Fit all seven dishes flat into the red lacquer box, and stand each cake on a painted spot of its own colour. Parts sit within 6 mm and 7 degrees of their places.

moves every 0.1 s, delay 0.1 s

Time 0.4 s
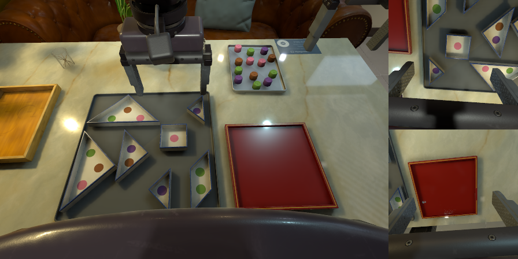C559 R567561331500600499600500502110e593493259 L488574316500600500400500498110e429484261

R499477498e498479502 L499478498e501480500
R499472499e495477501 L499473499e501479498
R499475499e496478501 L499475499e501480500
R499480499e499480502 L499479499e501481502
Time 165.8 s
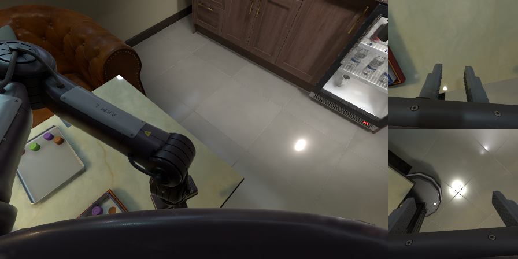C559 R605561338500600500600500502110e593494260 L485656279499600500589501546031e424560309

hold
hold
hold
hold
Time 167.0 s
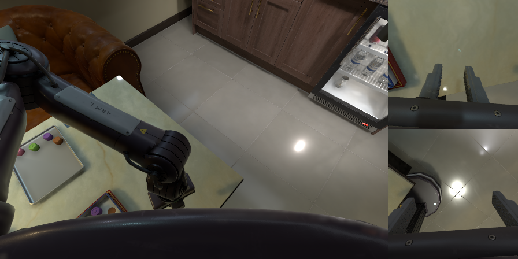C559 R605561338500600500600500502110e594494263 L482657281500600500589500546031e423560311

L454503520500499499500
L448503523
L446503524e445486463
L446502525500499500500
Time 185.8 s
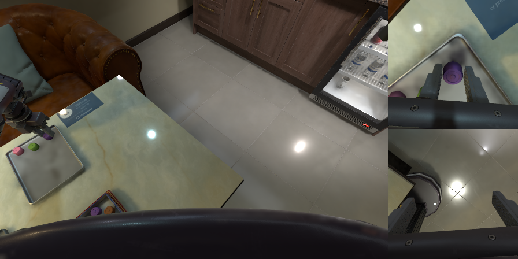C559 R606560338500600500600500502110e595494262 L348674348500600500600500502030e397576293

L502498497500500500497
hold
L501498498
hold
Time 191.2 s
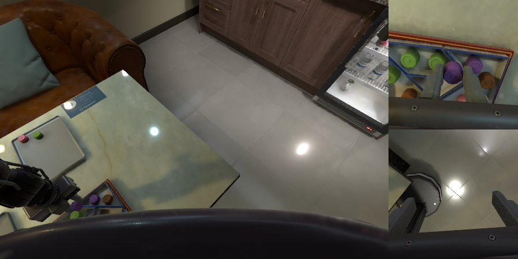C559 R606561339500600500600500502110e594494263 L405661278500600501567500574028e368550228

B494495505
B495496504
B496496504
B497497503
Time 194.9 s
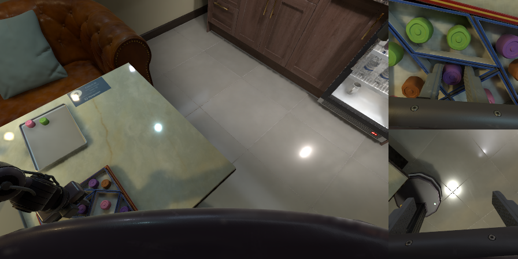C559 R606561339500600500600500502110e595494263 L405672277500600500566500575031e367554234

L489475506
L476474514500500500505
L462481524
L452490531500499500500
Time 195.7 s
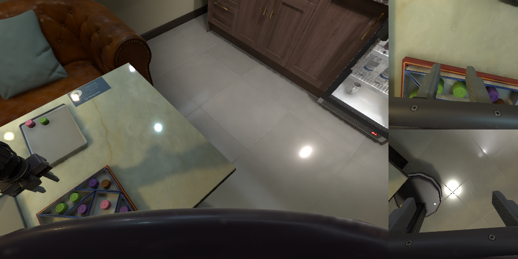C559 R606561339500600500600500502110e595494263 L378660295500600500565500576036e367552233

L447499533500498501500
L447499533
L450499531
L454499529500499501500e509513543
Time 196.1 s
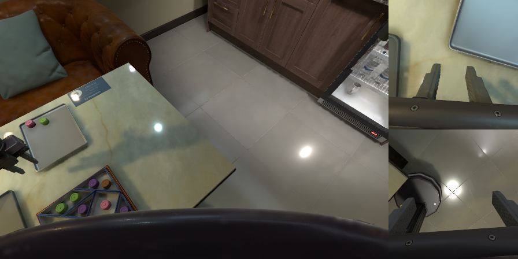C559 R606560339500600500600500502110e595494263 L354660311501600500564500577036e368558246

L460500525e513508545
L466499521501499501500e514505546
L470499516500499501500e520507548
L475499513500499501500e525512549
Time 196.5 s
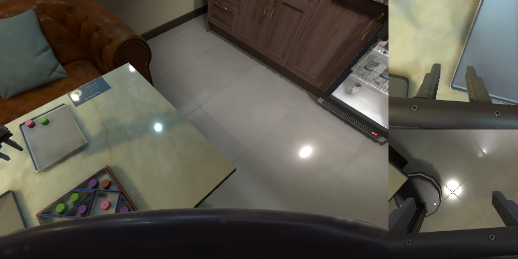C559 R606560338500600500600500502110e595494262 L336661322501600500563499578036e373562265

L481499510e529516544
L483499507501499501500e530522538
L489496507e524520525
L497495505500501501500
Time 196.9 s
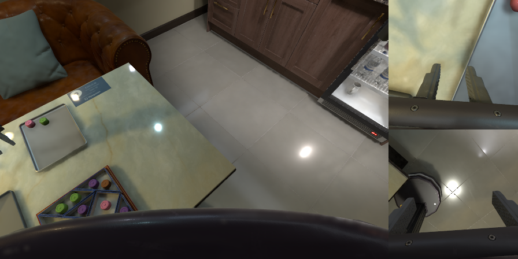C559 R606560338500600500600500502110e595494262 L326661327501600500562500579036e384569283

L500497499500500501500
hold
hold
L502499498 B503503497
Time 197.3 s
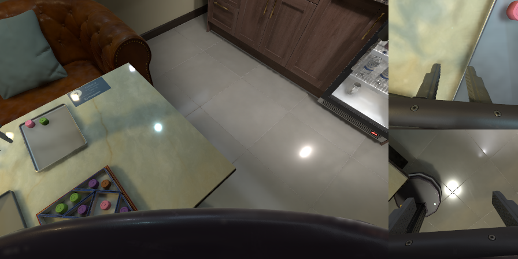C559 R606560338500600500600500502110e595494262 L325660329500600500562500579036e387571286

B512511489
B524521479
B532527473
B532528473
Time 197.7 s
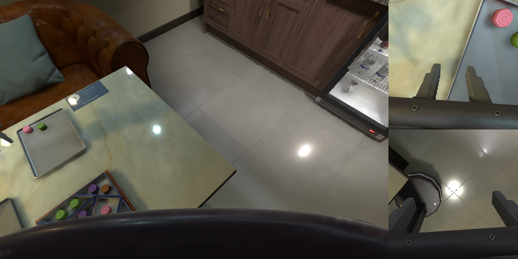C559 R605561339500600501600500502110e593494265 L324659330500600501562500579036e385571288

B525523478
B514512488
hold
hold
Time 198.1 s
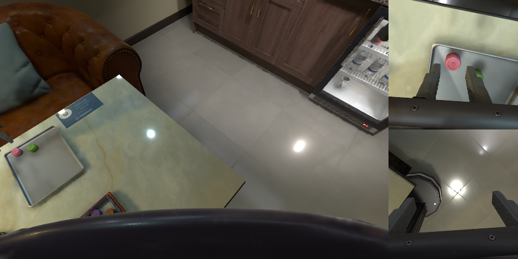C560 R606560337501600500600499502110e598494259 L326662327501600499562500578036e389571283

hold
hold
hold
hold
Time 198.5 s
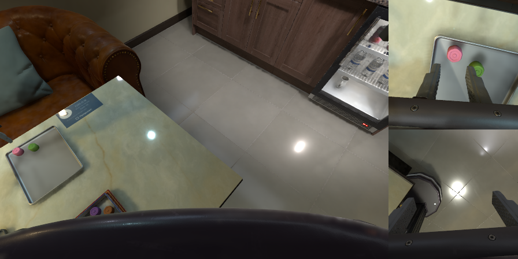C559 R605560338500600501600500502110e594494263 L324659329500600500562500579036e386571287

hold
hold
hold
L503499498
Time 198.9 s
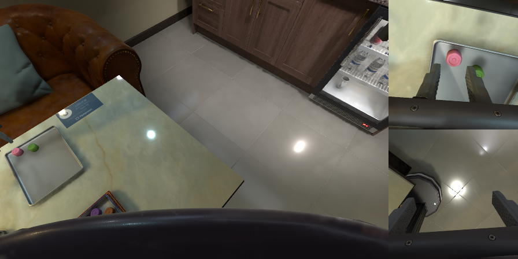C559 R606560338500600500600500502110e595494262 L325660329500600500562500579036e387571285

L503509498e500503499
L503519499e500507497
L501523499e503513498
L502523498500500500494e505515499
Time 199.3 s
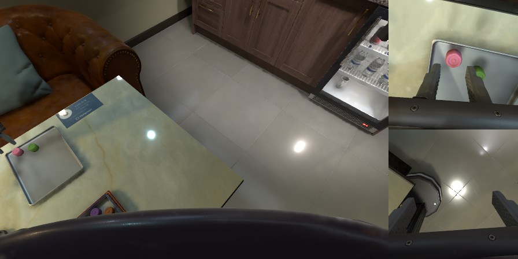C559 R606560338500600500600500502110e595494262 L325664329500600500562500579036e387572285

L502518498e504512499
L502512499
L502505499
hold
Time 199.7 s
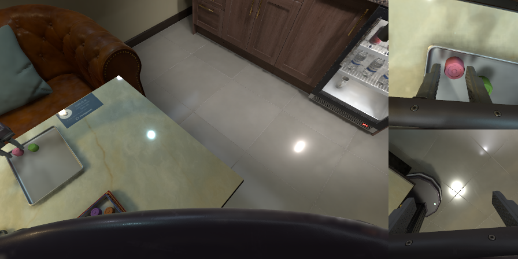C559 R606561338500600500600500502110e595494262 L325673329500600500562500579036e388578284

hold
hold
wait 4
L503497497
L504497497
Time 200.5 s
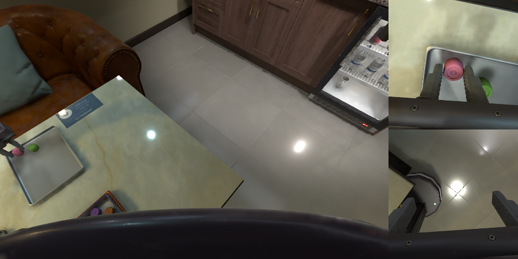C559 R606561338500600500600500502110e595494262 L325674329500600500562500579030e388578284

hold
hold
L502498499500500500497
hold
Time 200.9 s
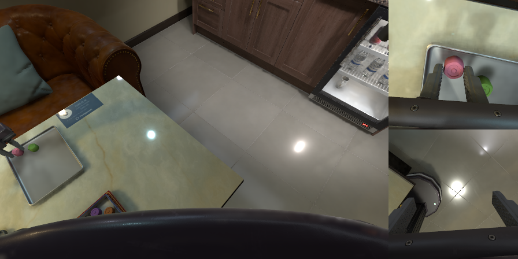C559 R606561338500600500600500502110e595494262 L326674328500600500562500579030e388577284

hold
hold
hold
hold
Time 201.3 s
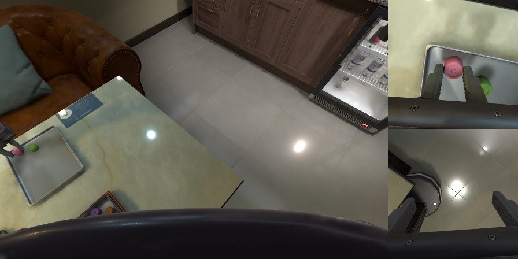C559 R606561338500600500600500502110e595494262 L326674329500600500562500579028e388577284

hold
L500490498
L498480497501500501500
L505475491501498501500
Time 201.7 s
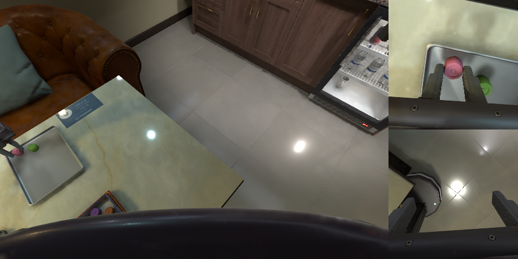C559 R606561338500600500600500502110e595494262 L325672328500600500562500579027e387576284

L515472483500497500500
L523477476500497499500
L528487471500496499500e473484447
L530493470500494500500e482492449
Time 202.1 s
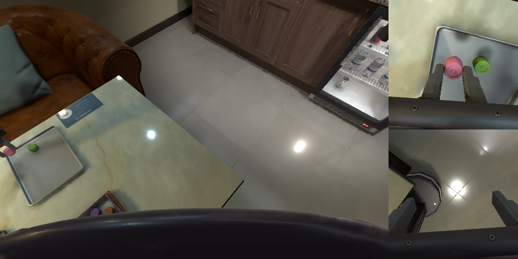C559 R606561338500600500600500502110e595494262 L330662322499600501559500581027e374560269

L534495465500490500500e487492448
L540498459500486499500
L542499455500483499500
L543500455500482499500
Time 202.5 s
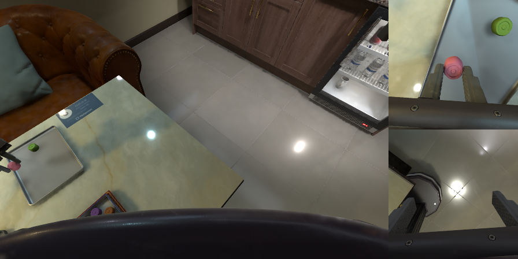C559 R606561338500600500600500502110e595494263 L345660307499600501546500589027e368556244

L543500455500481499500
L543500455500481499500
L542501455500482499500e508494461
L542500456500482499500e510496463
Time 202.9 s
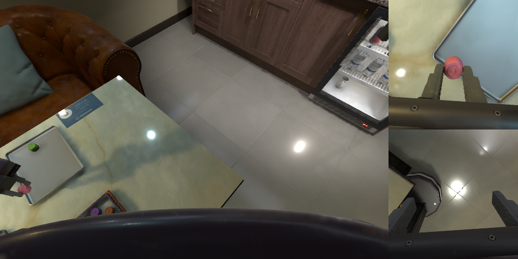C559 R606560339500600500600500502110e595494263 L363660287499600501519500598027e369552224

L542500456500481499500e513494463
L542500455500481500500e514492467
L541500455500482500500e517491466
L540499457500483499500e518490470
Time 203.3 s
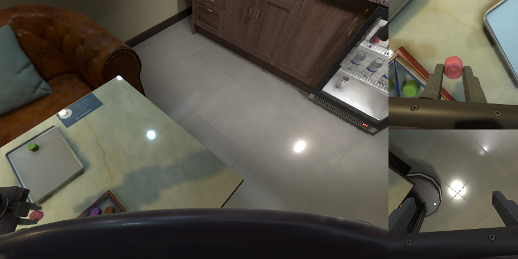C559 R606561339500600500600500502110e595494263 L381660268499600500490499599027e375549206

L536500461500486499500e518491474
L531500467500489499500e517489477
L524500474500493499500e514491483
L517500481500496500500e508491493
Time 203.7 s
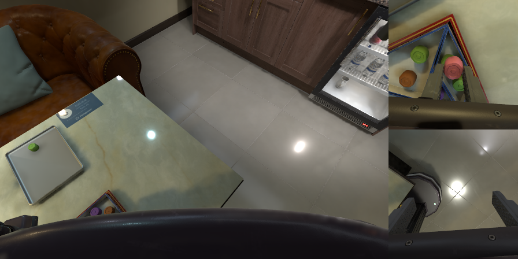C559 R606561339500600500600500502110e594494264 L397660251500600501468499595027e383544194

L509500490500498500500e503492498
hold
L500500499
hold
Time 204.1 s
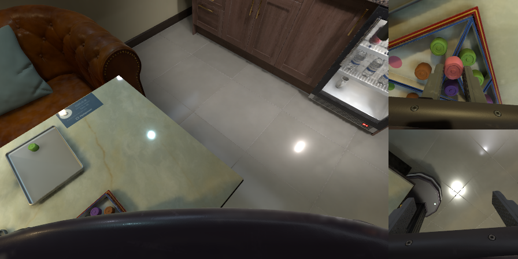C559 R606561339500600500600500502110e594494264 L402660246500600501464499593027e385541191

hold
hold
L499500499
L498501499
hold
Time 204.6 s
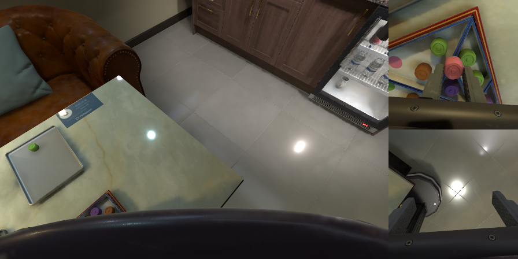C559 R606561339500600500600500502110e594494264 L401660246500600500464499593027e385541192

hold
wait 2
B499499501
B498497502
B496496504
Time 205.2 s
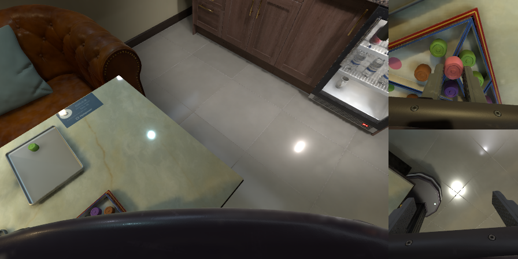C559 R606561339500600500600500502110e595494264 L401661246500600500464500593027e385541191

B495495504
B495495505
B495494505
L500500500 B494493506
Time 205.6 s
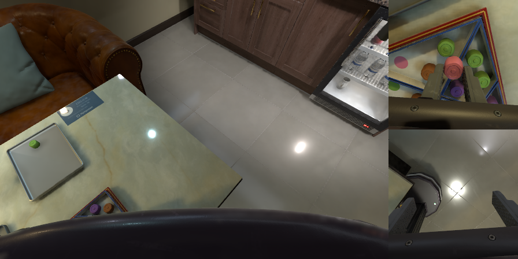C559 R606560339500600500600500502110e594494264 L401661246500600501464499593027e385541192

B493493506
B493493506
R500499498 B493493506
B494493506
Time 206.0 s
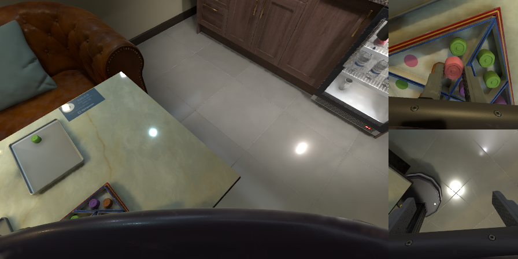C559 R606561339500600500600500502110e594494264 L401661246500600500464499593027e385541192

B494493506
B494494505
B495495504
B497496503
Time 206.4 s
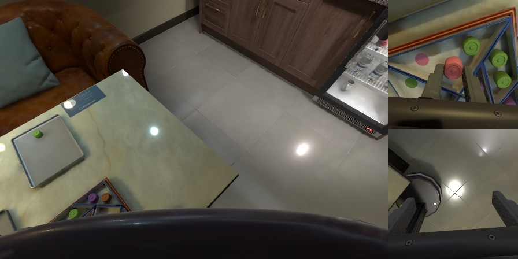C559 R605561339500600500600500502110e594494264 L401661246500600500464499593027e385541192

B497497503
hold
B499499501
B499499501
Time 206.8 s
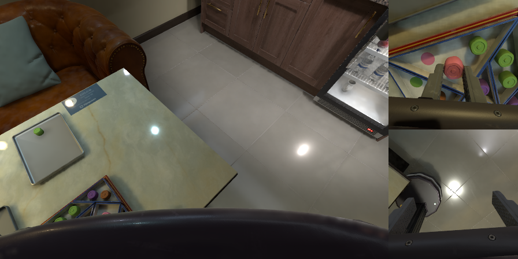C559 R605561339500600500600500502110e594494264 L401661246500600500464499593027e385541192

B498498502
B497496503
B496495504
B495494505
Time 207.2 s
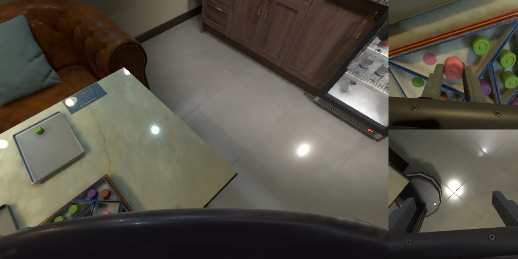C559 R605560339500600500600500502110e595494263 L401661246500600500464500593027e385541191

B494493505
B493493506
B493493506
B494494505
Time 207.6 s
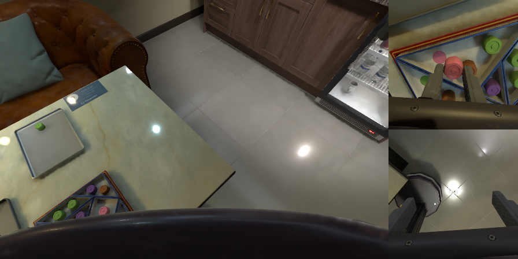C559 R605560339500600500600500502110e594494264 L401661246500600500464499593027e385541192

B495494505
B495495505
B496496504
B498498502
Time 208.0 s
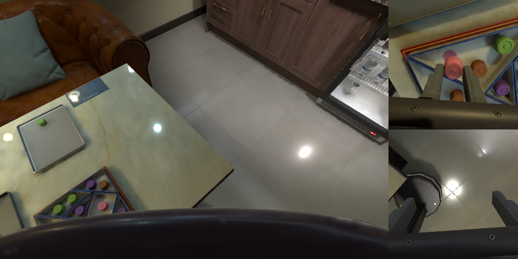C559 R605560339500600500600500502110e594494264 L401661246500600500464499593027e385541192

hold
hold
L500508500
L502517500
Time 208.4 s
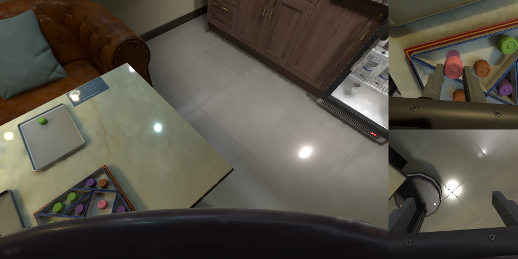C559 R605561339500600500600500502110e594494264 L401661246500600500464499593027e385541192

L502520500
L501519499500499500500
L500515499
L500511499500500500504
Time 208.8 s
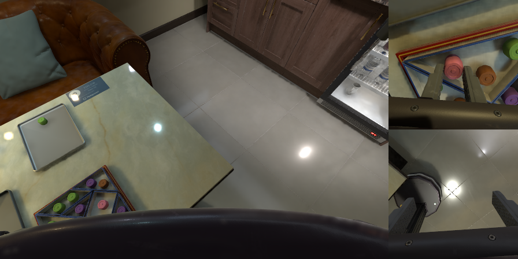C559 R605560339500600500600500502110e595494264 L402669246500600500463500593027e380545197

L501506499e493499511
Le494497511
L500500499
hold
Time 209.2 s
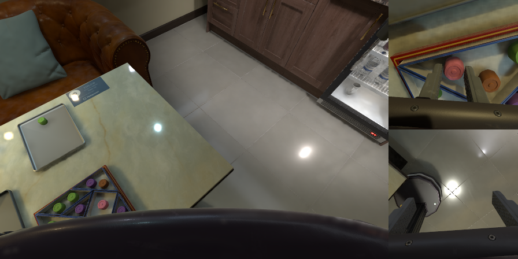C559 R605560339500600500600500502110e594494264 L402672246500600500463500593031e377546202

hold
hold
hold
L500490499
L499481501
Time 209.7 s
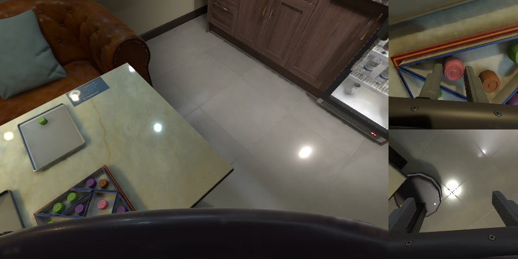C559 R605560339500600500600500502110e594494264 L402672246500600500463500593031e377545202

L493475510500501500500
L484474522500503500505
L474482536500506500500e490508515
L467492546500509500500e482516528
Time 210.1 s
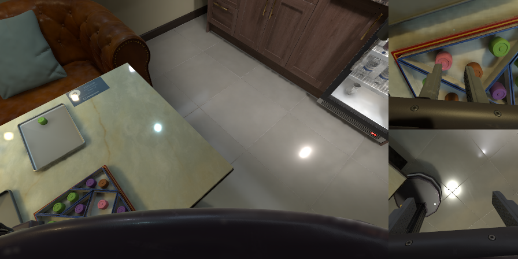C559 R605560339500600500600500502110e594494264 L398662252500600500465499594031e379542199

L463497552500512500500e479517538
L462499552500514500500e481516542
L463499551500515500500e484515543
L464499550500515500500e488512543
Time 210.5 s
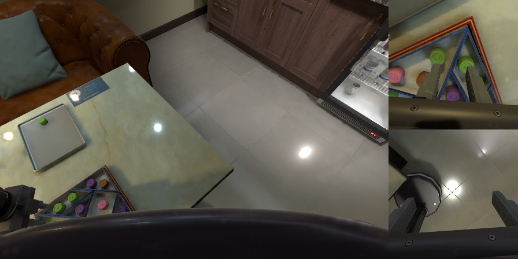C559 R605561339500600500600500502110e595494263 L382660274500600500482500598036e372549213

L464499551501515500500e489512545
L465500551500515501500
L463499552500516501500
L463499551500516501500
